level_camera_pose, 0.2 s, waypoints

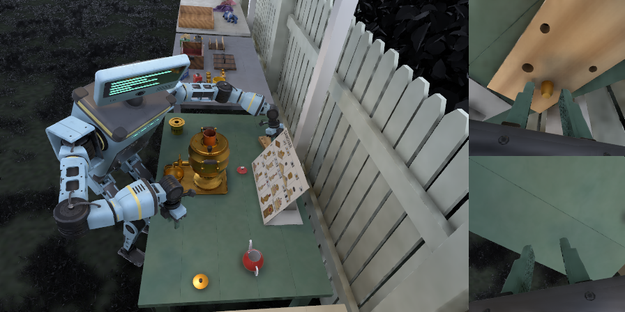R -151 1003 693, 0 100 0, 74 0 -67, 34. L 357 1107 1357, 24 94 -24, 70 0 71, 33. Base. Camera 1155, 6 67 74, 100 -9 0
R462751423500600500574500433034 L589777589524594476570500571033 B500500500

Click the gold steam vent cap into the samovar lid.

R462751423501600500573500432034 L589778589524594476571500571033
